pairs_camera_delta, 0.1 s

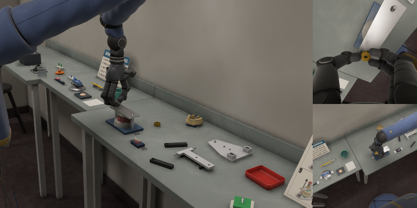R -165 -1 1494, -3 94 34, -48 28 -83, 17, tips 0 -20 158, 15 19 160, -15 20 160. Camera 1413, 4 -94 -34

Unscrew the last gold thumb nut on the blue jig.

position x=-2 y=+0 z=+0 rotation rx=+1.0 ry=-23.0 rz=-8.3 grip=-15 thumb thumb_x=+0 thumb_y=+7 thumb_z=-4 index index_x=+0 index_y=-7 index_z=-4 middle middle_x=+0 middle_y=-6 middle_z=-4
